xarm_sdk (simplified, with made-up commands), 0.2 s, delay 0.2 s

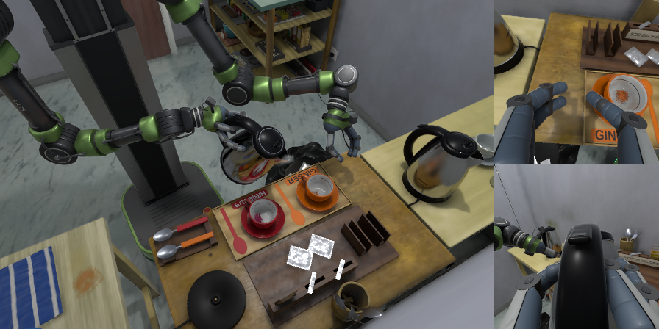R 386 259 250, 83 56 -4, 56 -83 -5, 15, tips 0 -10 145, 12 -21 108, -12 64 148. L 550 518 125, 69 -8 -72, -11 -99 0, 27, tips 0 23 146, 12 -21 147, -12 -21 146. Base. Camera 895 -50 865, -52 30 -80, 53 85 -3
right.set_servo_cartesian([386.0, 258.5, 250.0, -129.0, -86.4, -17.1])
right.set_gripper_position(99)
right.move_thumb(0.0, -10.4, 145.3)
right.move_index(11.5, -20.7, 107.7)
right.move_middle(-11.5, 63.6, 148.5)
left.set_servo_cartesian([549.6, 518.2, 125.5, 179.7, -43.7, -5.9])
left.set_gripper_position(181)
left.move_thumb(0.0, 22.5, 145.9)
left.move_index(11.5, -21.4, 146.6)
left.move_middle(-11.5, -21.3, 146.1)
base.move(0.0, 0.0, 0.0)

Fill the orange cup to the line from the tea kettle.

right.set_servo_cartesian([436.8, 348.2, 223.4, -167.8, -70.4, 19.4])
right.set_gripper_position(0)
right.move_thumb(0.0, 7.2, 137.0)
right.move_index(11.5, -26.7, 101.5)
right.move_middle(-12.5, 42.6, 151.5)
left.set_servo_cartesian([549.4, 518.2, 125.7, 179.7, -43.7, -5.9])
left.set_gripper_position(182)
left.move_thumb(0.0, 23.1, 145.9)
left.move_index(11.5, -20.9, 146.6)
left.move_middle(-11.5, -21.4, 146.1)
base.move(0.0, -0.1, 0.0)
